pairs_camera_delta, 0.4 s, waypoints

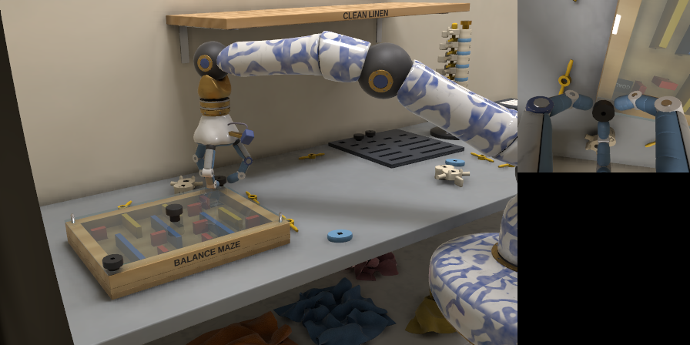R -82 24 1149, 3 95 31, -96 11 -25, 34, tips 0 -25 132, 21 12 132, -21 12 133. Base. Camera 433, -3 -95 -32

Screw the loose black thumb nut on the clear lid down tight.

position x=+1 y=+1 z=+1 rotation rx=-1.7 ry=-52.1 rz=-17.3 grip=+1 thumb thumb_x=+0 thumb_y=+0 thumb_z=+0 index index_x=+0 index_y=+0 index_z=+0 middle middle_x=+0 middle_y=+0 middle_z=+0 | base forward=+0 left=+0 turn_left=+0.0
